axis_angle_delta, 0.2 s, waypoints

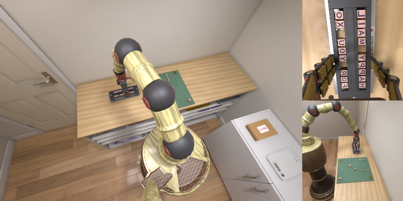R 667 -62 50, 0 -1 -100, 93 -37 0, 81. Base. Camera 33 150 1015, 38 -30 -88, -62 -79 0

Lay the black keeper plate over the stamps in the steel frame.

position: 0.0 0.0 -0.6; rotation: 0.15 -0.91 0.40 0.1; gripper: 7.1
base: 0.0 0.0 0.0
